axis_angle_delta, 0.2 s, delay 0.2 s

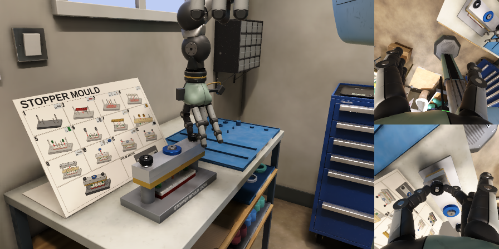R 452 -127 145, 1 -1 -100, -67 74 -1, 23, tips 0 -21 144, 23 89 140, 0 20 146, -23 79 145. L 372 240 446, 0 0 -100, 0 -100 0, 126, tips 0 76 145, 23 -74 147, 0 -74 147, -23 -74 147. Base. Camera 355 640 418, 15 -94 -31, -99 -16 1

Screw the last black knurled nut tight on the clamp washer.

right position: 0.2 0.2 0.0; rotation: 0.96 -0.13 0.23 0.2; gripper: 2.7; thumb: 0.0 -0.3 0.0; index: 0.0 -0.1 0.1; middle: 0.0 0.1 0.0; ring: 0.0 0.0 0.0
left position: 0.1 0.1 0.0
base: 0.0 0.0 0.0
